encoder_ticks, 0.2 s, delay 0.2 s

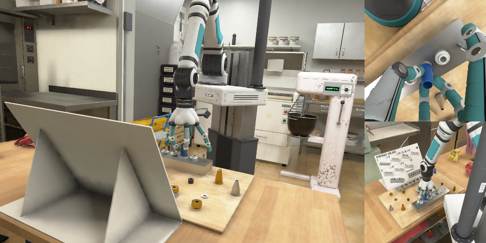R joints -42 32 123 4 25 3, 376 291 87, -2 2 -100, 82 57 0, 18, tips 0 -16 147, 89 -29 145, 12 15 146, -11 12 145, -89 -29 145. Torso joints 821. Base. Camera 830 1071 361, -48 -85 -19, -87 48 6
1576,2409,3446,2098,2335,2083,18,0,-16,147,89,-29,145,12,15,146,-11,12,145,-89,-29,145,821,0,0,2048

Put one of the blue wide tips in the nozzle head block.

1575,2393,3449,2096,2349,2087,29,0,-22,146,92,-30,144,16,20,146,-14,18,145,-92,-30,144,821,0,0,2048
